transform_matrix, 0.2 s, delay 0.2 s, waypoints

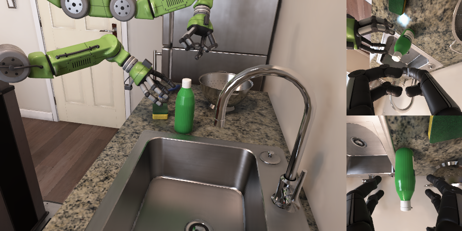R 596 113 314, 81 0 -59, 0 100 0, 97, tips 18 -57 147, 18 57 147, -18 57 147, -18 -56 147. L 690 188 442, 2 -57 -82, 85 44 -29, 0, tips 0 0 147, 18 -11 108, -18 -11 108, -18 11 108. Camera 770 -736 671, -15 88 -46, 98 19 4
right matrix: -0.588 0.001 0.809 0.596 0.000 1.000 -0.001 0.113 -0.809 -0.001 -0.588 0.314; gripper: 0.097; thumb: 0.018 -0.057 0.147; index: 0.018 0.057 0.147; middle: -0.018 0.057 0.147; ring: -0.018 -0.056 0.147
left matrix: -0.527 0.850 0.020 0.690 0.694 0.443 -0.567 0.188 -0.491 -0.285 -0.823 0.442; gripper: 0.000; thumb: 0.000 0.000 0.147; index: 0.018 -0.011 0.108; middle: -0.018 -0.011 0.108; ring: -0.018 0.011 0.108

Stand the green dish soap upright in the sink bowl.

right matrix: -0.592 0.000 0.806 0.607 -0.003 1.000 -0.002 0.114 -0.806 -0.003 -0.592 0.308; gripper: 0.093; thumb: 0.018 -0.051 0.147; index: 0.018 0.055 0.147; middle: -0.018 0.055 0.147; ring: -0.018 -0.054 0.147
left matrix: -0.536 0.844 0.017 0.690 0.691 0.451 -0.565 0.186 -0.485 -0.291 -0.825 0.438; middle: -0.018 -0.010 0.108; ring: -0.018 0.010 0.108
